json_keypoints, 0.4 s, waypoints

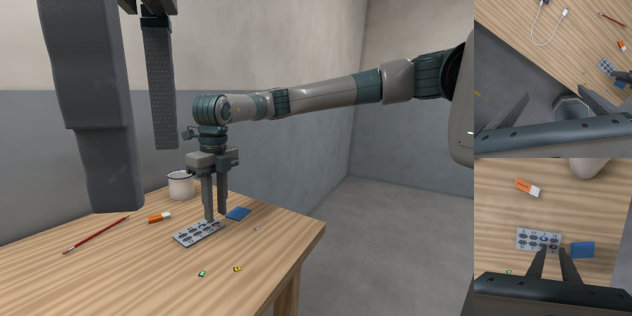R 670 -178 42, 1 0 -100, -76 -65 0, 33. L 718 167 291, 0 0 -100, 0 -100 0, 128. Camera 666 353 338, -10 -96 -27, -99 10 -1
{"right": {"points": [668.9, -178.3, 161.5, 689.8, -161.4, 41.6, 649.6, -195.5, 41.4]}, "left": {"points": [718.1, 166.4, 410.7, 717.8, 92.6, 290.6, 717.8, 240.6, 290.8]}}

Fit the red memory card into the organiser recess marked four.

{"right": {"points": [644.8, -171.4, 242.8, 679.9, -142.5, 123.0, 611.1, -200.8, 122.7]}, "left": {"points": [717.6, 166.6, 410.9, 717.5, 92.7, 290.9, 717.4, 240.7, 291.0]}}
